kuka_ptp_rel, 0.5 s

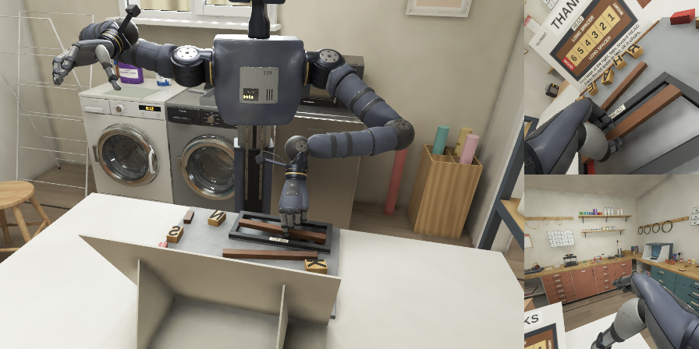R joints 63 111 -38 141 -127 61 -64, 442 -404 432, 74 21 -64, 51 -80 33, 96, tips 15 -12 123, 21 106 124, 4 106 125, -13 107 122, -28 104 102. L joints 60 35 -87 116 27 -78 68, 477 66 41, 0 8 -100, -96 27 2, 7, tips 16 -31 124, 16 -60 125, 6 -45 63, -11 -43 56, -22 -42 51. Torso joints 756. Base. Camera 1309 -81 627, -89 8 -45, 7 100 3

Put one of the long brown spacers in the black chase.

R: PTP_REL {A1 0.00, A2 0.02, A3 -0.11, A4 0.12, A5 -0.16, A6 0.00, A7 0.15}
L: PTP_REL {A1 0.87, A2 -1.77, A3 -2.31, A4 -0.74, A5 -1.59, A6 -2.39, A7 0.46}
L: GRIP(0.0)
